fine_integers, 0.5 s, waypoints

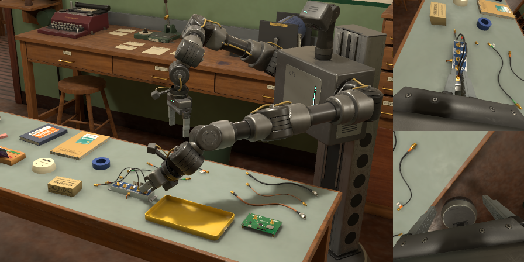R 576 -123 82, 0 0 -100, 0 -100 0, 110. L 819 163 39, 36 -64 -68, -87 -49 0, 13. Camera 1331 1506 849, -42 -82 -40, -89 45 2
57635,-12341,8160,-31415,3,14,11000,81866,16277,3911,22096,-12948,9645,1279

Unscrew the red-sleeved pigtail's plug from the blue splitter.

57627,-12310,8181,-31420,10,5,11000,81729,16283,3825,24970,-8954,10908,28
